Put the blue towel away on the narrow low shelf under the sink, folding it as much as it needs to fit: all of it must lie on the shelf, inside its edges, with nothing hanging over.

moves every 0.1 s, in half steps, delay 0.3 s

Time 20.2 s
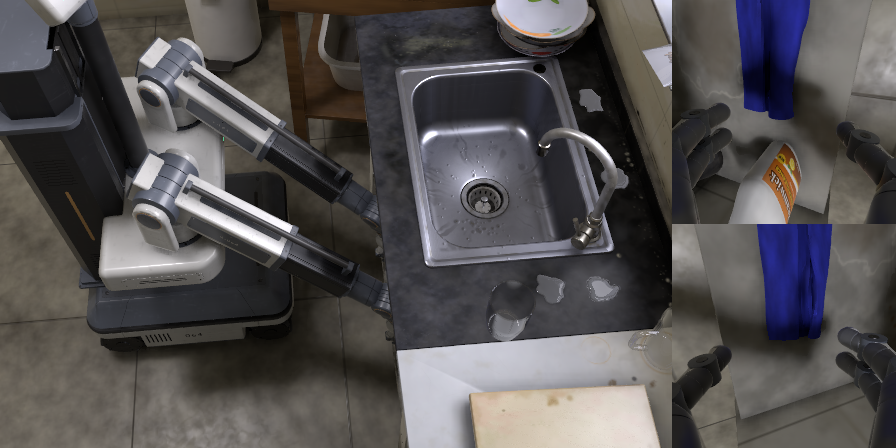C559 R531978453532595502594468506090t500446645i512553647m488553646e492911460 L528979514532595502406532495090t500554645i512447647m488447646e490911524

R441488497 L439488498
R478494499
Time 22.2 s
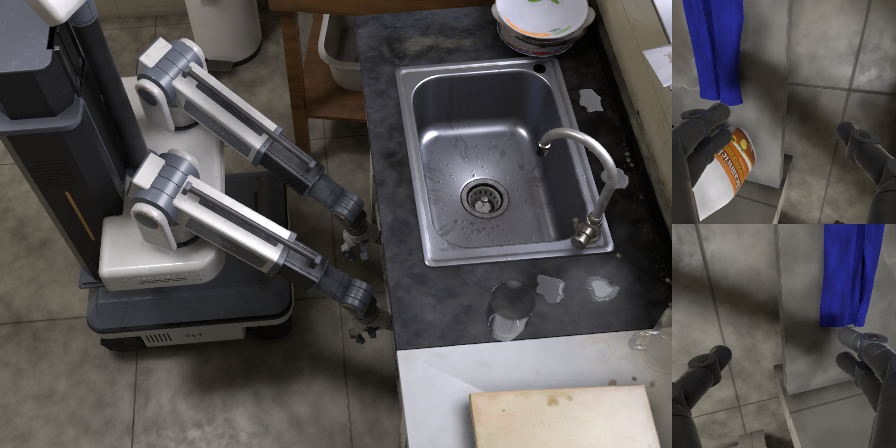C559 R510973452524597501597476506090t500446645i512553647m488553646e475902460 L507973513524597502403524494090t500554645i512447647m488447646e472903524

done
